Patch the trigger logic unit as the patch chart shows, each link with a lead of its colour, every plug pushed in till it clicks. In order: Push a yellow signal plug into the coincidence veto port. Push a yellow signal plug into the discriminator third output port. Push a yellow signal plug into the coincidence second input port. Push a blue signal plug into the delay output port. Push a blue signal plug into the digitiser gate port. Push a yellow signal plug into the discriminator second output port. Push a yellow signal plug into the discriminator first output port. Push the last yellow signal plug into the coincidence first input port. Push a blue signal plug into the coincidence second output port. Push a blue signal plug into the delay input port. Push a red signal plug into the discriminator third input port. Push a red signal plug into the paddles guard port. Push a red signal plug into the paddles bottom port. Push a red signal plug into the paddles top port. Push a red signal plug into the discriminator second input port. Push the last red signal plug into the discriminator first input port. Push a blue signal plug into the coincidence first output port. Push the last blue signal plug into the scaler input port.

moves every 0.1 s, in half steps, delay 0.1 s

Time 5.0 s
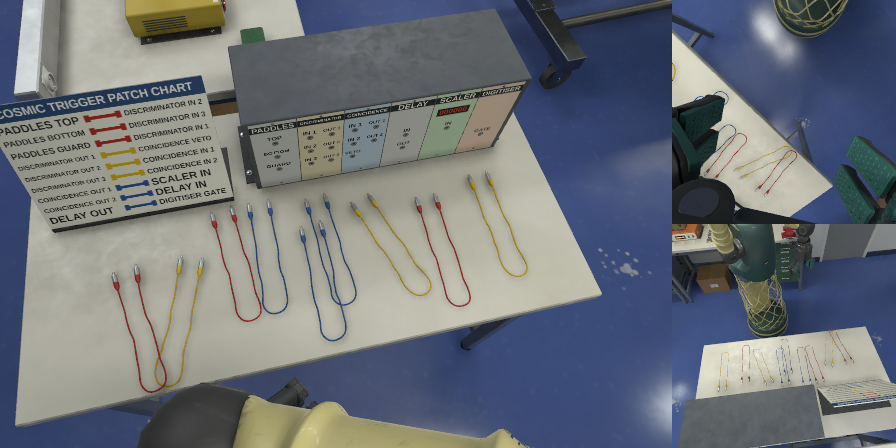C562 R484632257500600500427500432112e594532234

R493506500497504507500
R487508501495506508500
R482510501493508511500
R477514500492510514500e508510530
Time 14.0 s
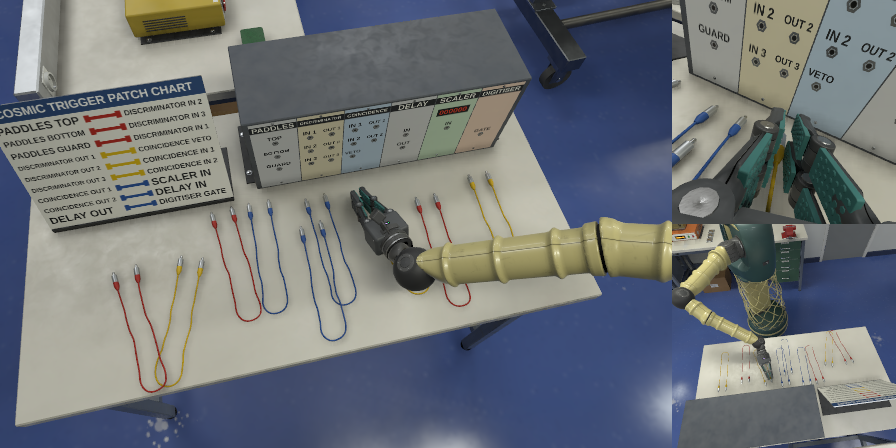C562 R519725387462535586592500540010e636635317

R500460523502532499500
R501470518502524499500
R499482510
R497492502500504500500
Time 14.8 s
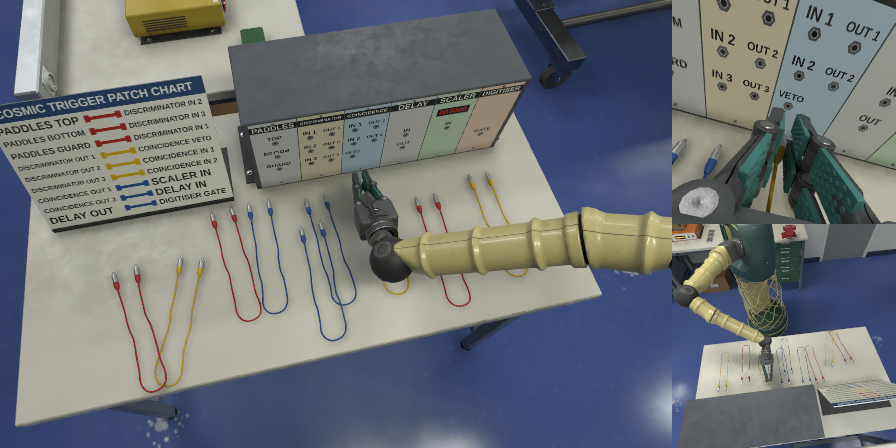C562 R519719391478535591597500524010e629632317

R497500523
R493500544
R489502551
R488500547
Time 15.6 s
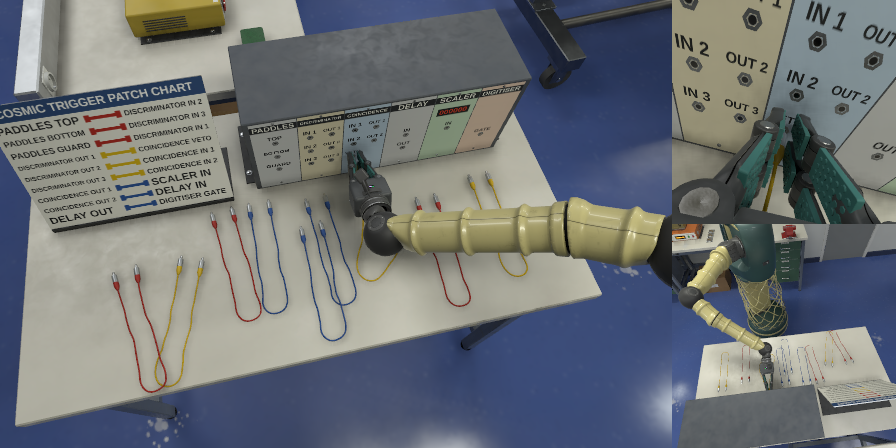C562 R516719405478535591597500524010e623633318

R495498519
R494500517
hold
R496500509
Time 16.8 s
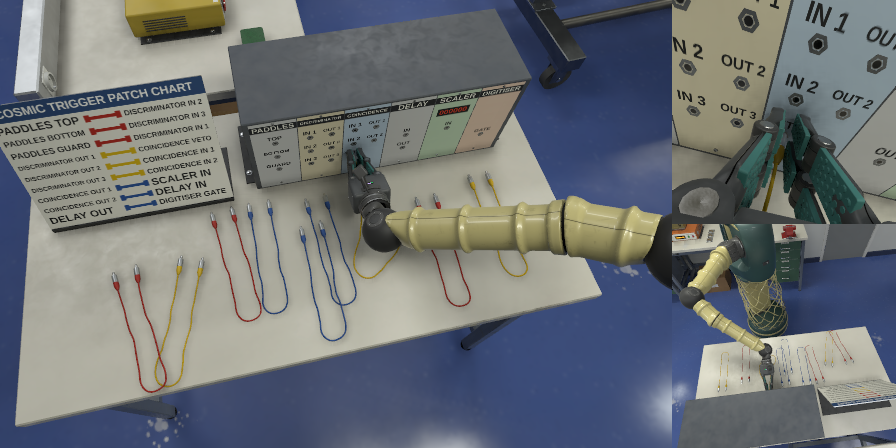C562 R516719406478535591597500523024e623634318

R499498498
R501492495
R502480487
R510470478e520474495
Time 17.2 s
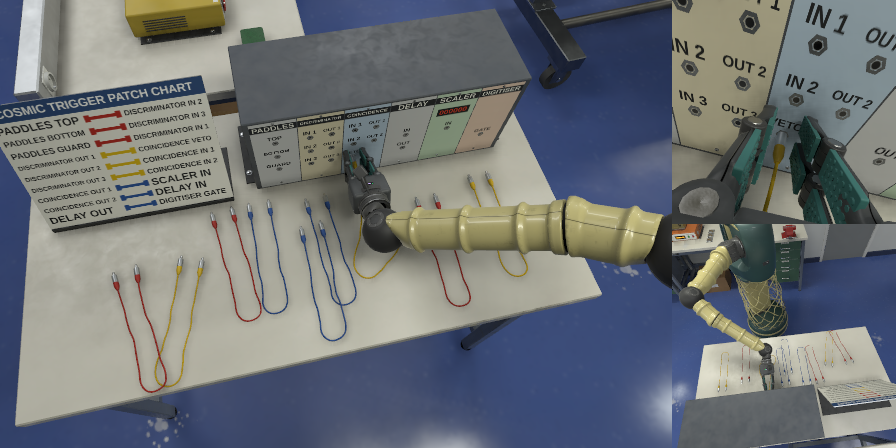C562 R516718405478535591597500523026e624633317

R523462465
R545470459500504500514
R568486462500506500500
R585506479500506500500
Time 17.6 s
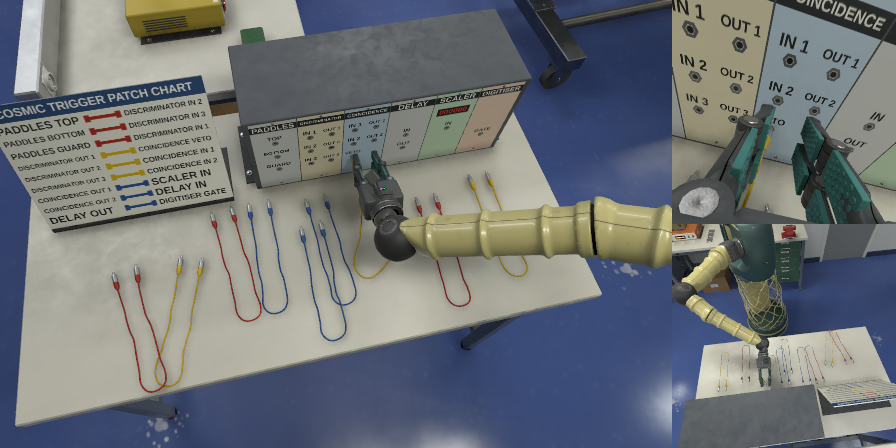C562 R525712397480534592598500521040e635628316

R595518499500506500500
R599522513500508500500
R599524518500508500500
R600526515500506500500
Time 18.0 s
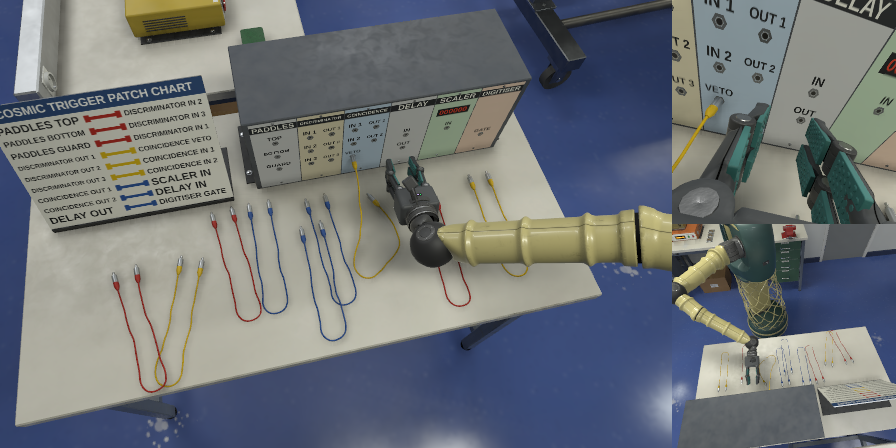C562 R546716399485535593599500516040e651632313

R601526510500506500500
R600526503502508499500
R598526497502508499500
R597526495500506500500
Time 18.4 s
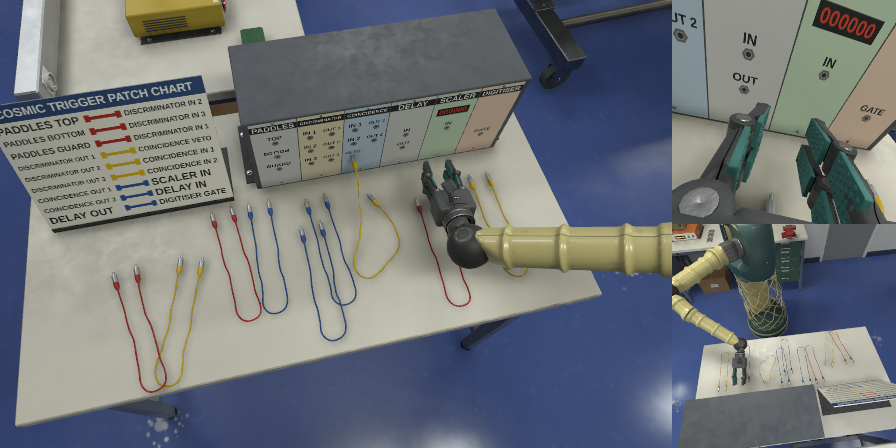C562 R569723400489534593599500511040e668637308

R597524495500506500500
R586524495
R562522495500502500500
R537514496
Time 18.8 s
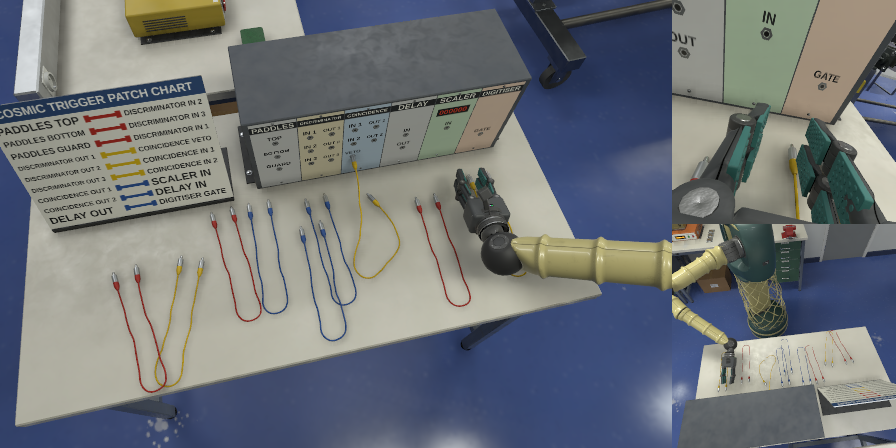C562 R587728399492535593600500509040e682642302

R515504498
R503498498
hold
hold
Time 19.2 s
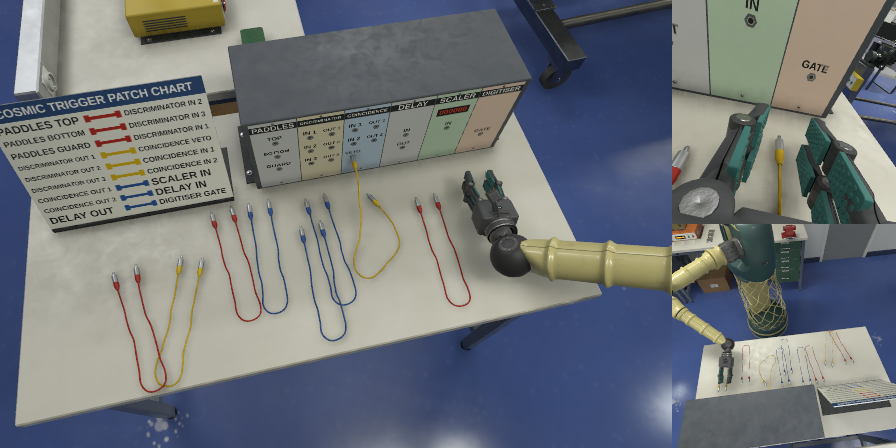C562 R589729399492535593600500508040e684643301

hold
R500504507500492500488
R504514519500484500500
R509526523500480500500
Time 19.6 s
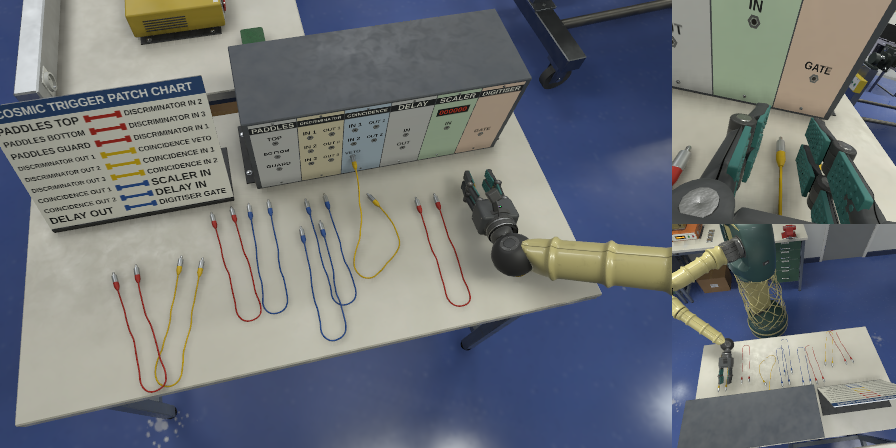C562 R589730401487534593599500514028e685644300

R508532521500480500500
R504528511500488500500
R501518502
R498508497
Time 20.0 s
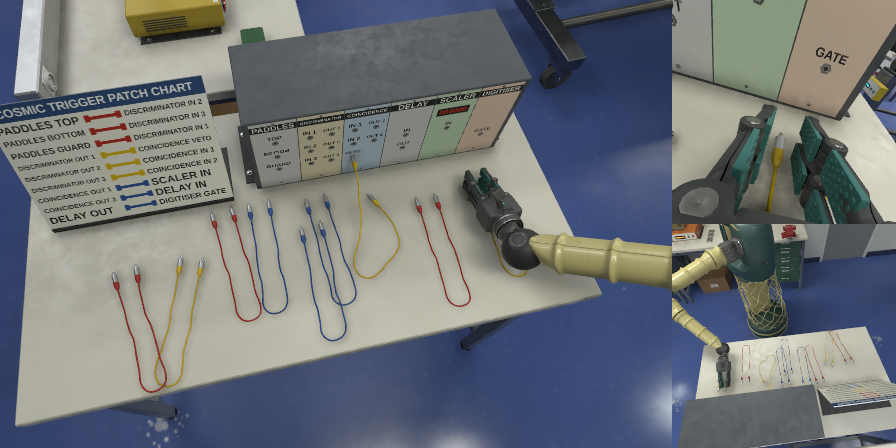C562 R590736405478534591597500523028e686645300

hold
hold
R498502497500500500490
R498502497500500500472
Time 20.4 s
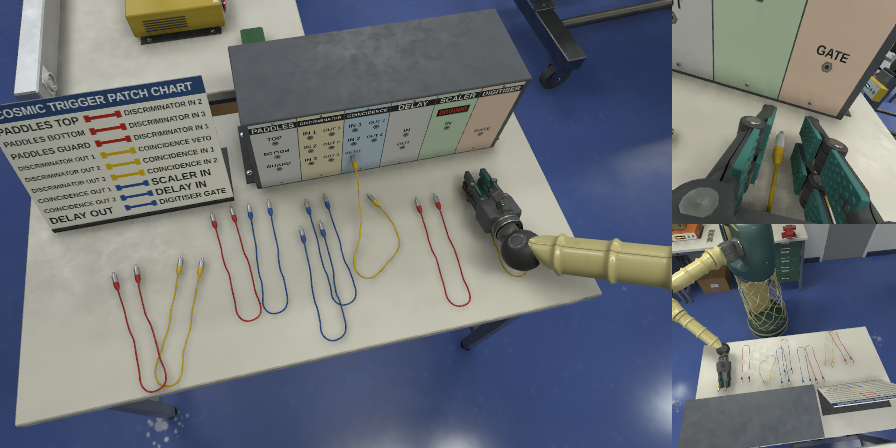C562 R590736404478534592597500523027e685645300

hold
R503502501
R503494501
R500480500
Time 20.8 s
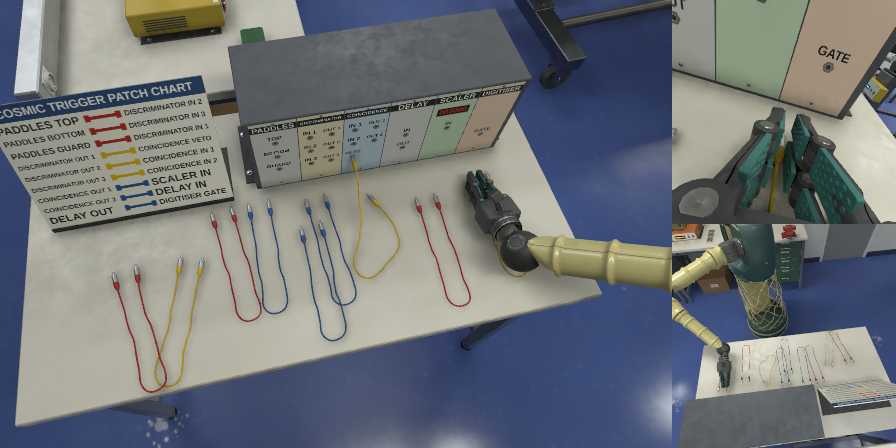C562 R590736404478534592597500523010e686646300

R482458497
R456440489
R432432484
R414432481
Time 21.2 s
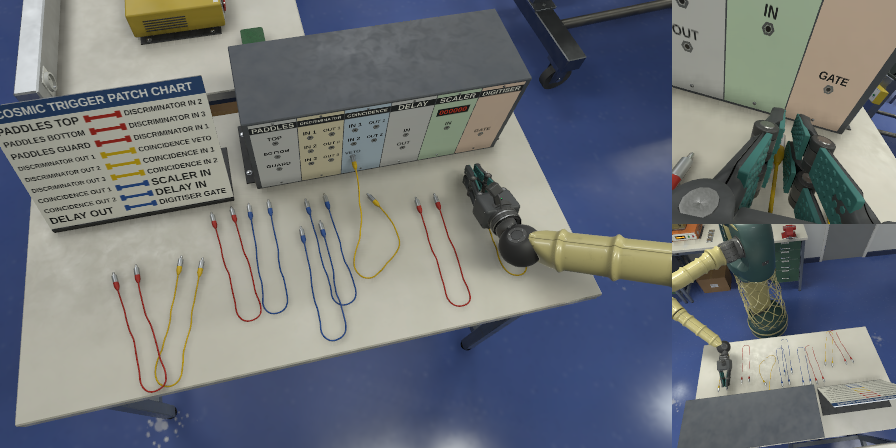C562 R583725403478534591597500523010e685642301

R409432480
R406432479
R406434479
R403440478
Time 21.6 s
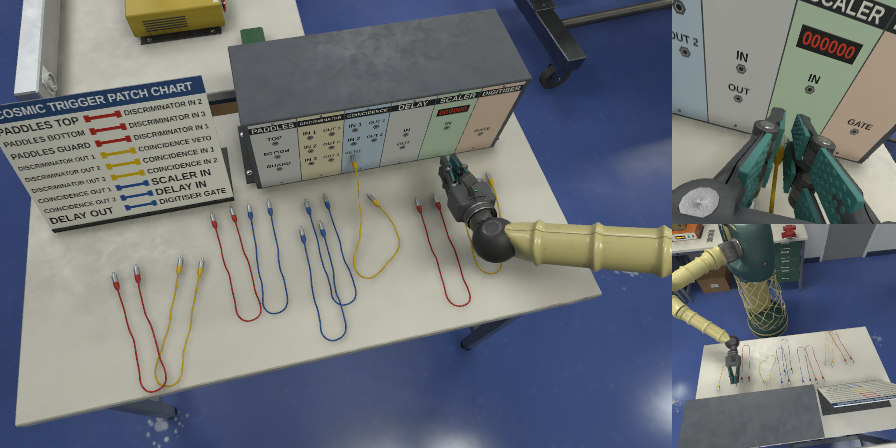C562 R563711399478534592597500523010e673633306

R399454479
R397472480
R398496482
R400514485498498501500
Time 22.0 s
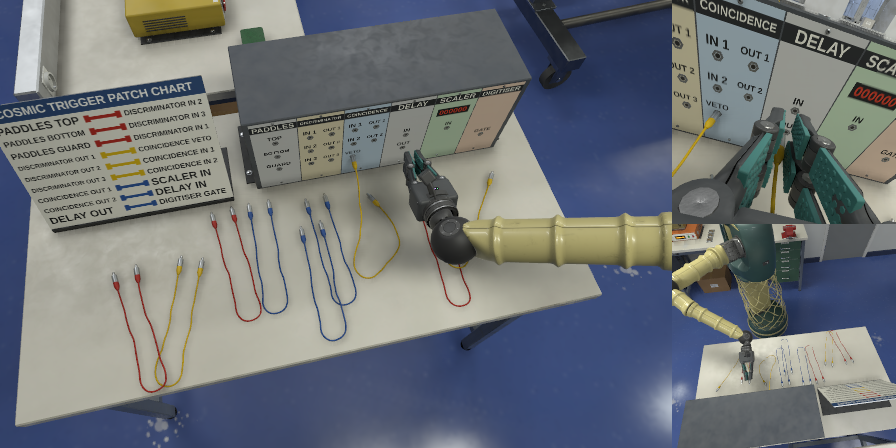C562 R540704394479534592597500523010e654627312

R399526483
R394526479
R394528475
R402538477
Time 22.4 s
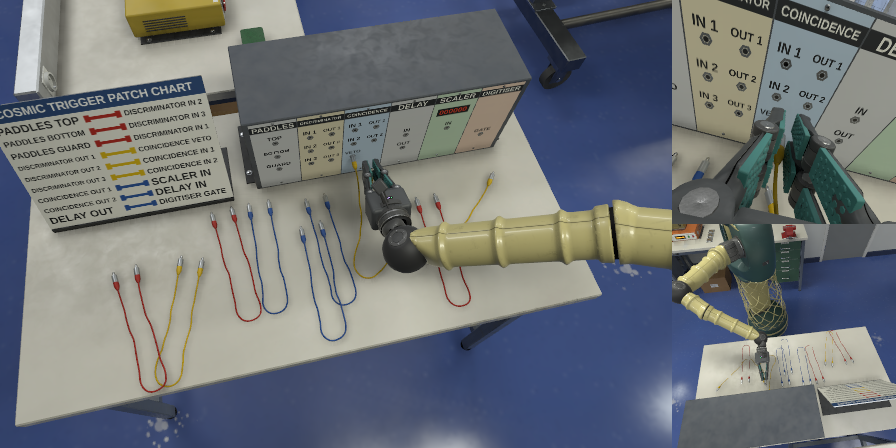C562 R518710391478535591597500523010e631627316

R427544483
R457542491
R481528495
R493510497
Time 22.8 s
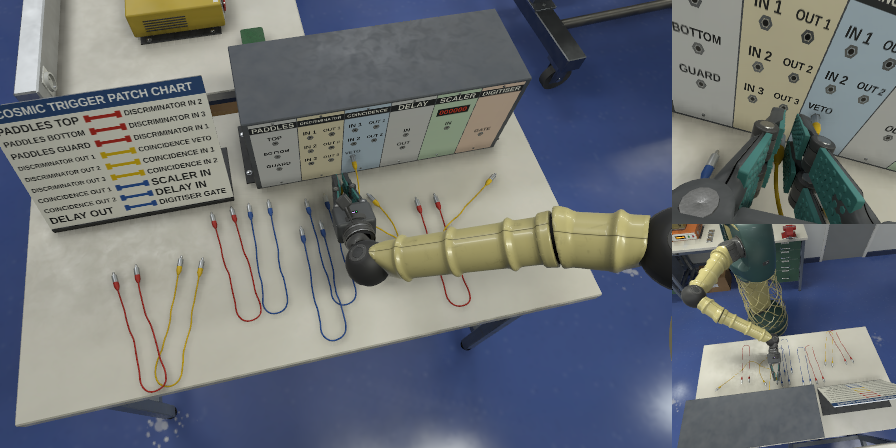C562 R507719388478535591597500523010e619631317

hold
hold
hold
hold
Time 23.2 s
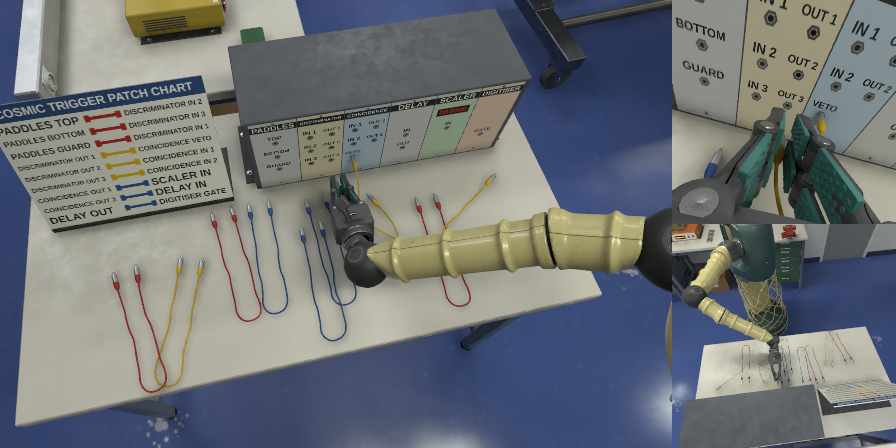C562 R507719388478535591597500524010e617631317

hold
R504498500
hold
hold
hold
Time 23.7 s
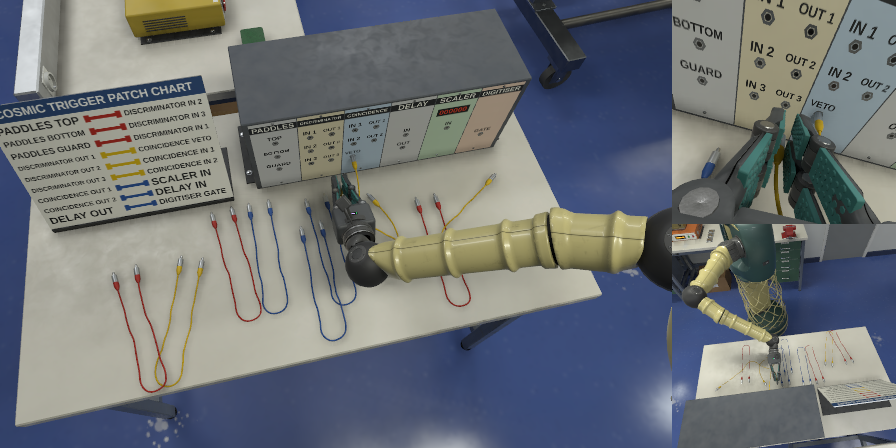C562 R507719388478535591597500524010e618631317

R496498498
hold
R497498499
R496498516
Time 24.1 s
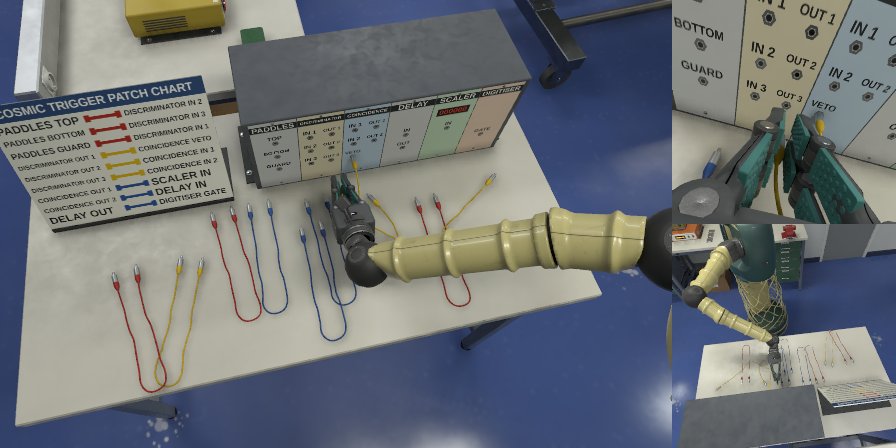C562 R507719388478535591597500524010e618631317

R492498537
R489498548
R488500549
R490500538
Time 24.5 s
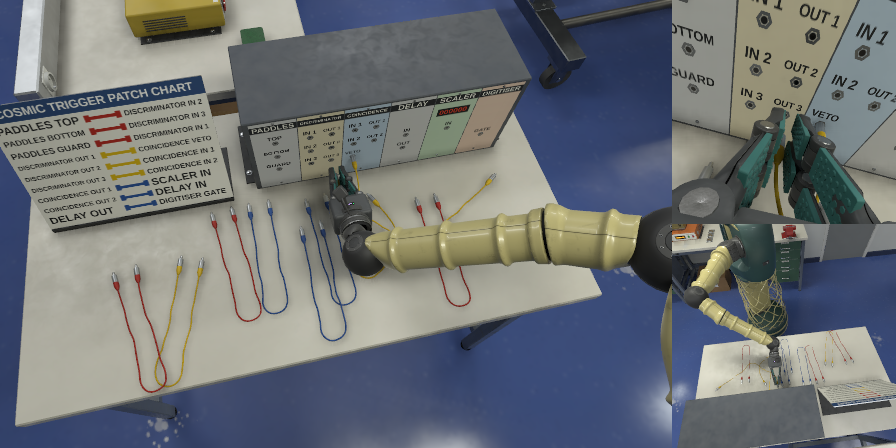C562 R505719397478535591597500524010e614633317

R493500527
R493498520
R495498519
R495498519
